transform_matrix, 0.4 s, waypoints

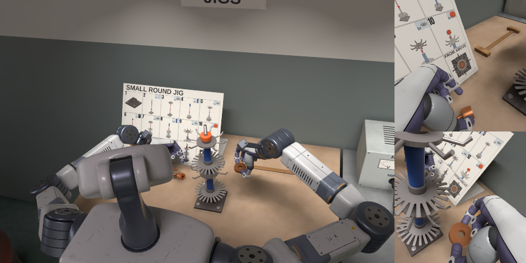R 542 -98 157, -19 30 -94, 85 53 0, 20, tips 17 22 106, 17 70 108, 6 45 62, -10 43 56, -22 42 51. L 602 158 72, -25 -51 -82, -90 44 -1, 25, tips 15 -19 124, 15 -75 125, 6 -44 74, -10 -41 66, -21 -39 60. Base. Camera -361 -301 1075, 73 27 -63, 29 -95 -8
right matrix: -0.501 0.845 -0.185 0.542 0.790 0.534 0.301 -0.098 0.353 0.005 -0.936 0.157; gripper: 0.020; thumb: 0.017 0.022 0.106; index: 0.017 0.070 0.108; middle: 0.006 0.045 0.062; ring: -0.010 0.043 0.056; little: -0.022 0.042 0.051
left matrix: -0.363 -0.899 -0.246 0.602 -0.737 0.438 -0.515 0.158 0.571 -0.005 -0.821 0.072; gripper: 0.025; thumb: 0.015 -0.019 0.124; index: 0.015 -0.075 0.125; middle: 0.006 -0.044 0.074; ring: -0.010 -0.041 0.066; little: -0.021 -0.039 0.060
base: 0.000 0.000 0.000

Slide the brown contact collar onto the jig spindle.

right matrix: -0.502 0.843 -0.191 0.498 0.788 0.537 0.300 -0.104 0.356 0.000 -0.935 0.299; gripper: 0.005; thumb: 0.017 0.025 0.105; index: 0.018 0.064 0.106; ring: -0.010 0.044 0.055; little: -0.021 0.041 0.052
left matrix: -0.362 -0.899 -0.245 0.603 -0.738 0.437 -0.514 0.158 0.570 -0.005 -0.822 0.073; gripper: 0.026; index: 0.015 -0.074 0.125; middle: 0.006 -0.044 0.073
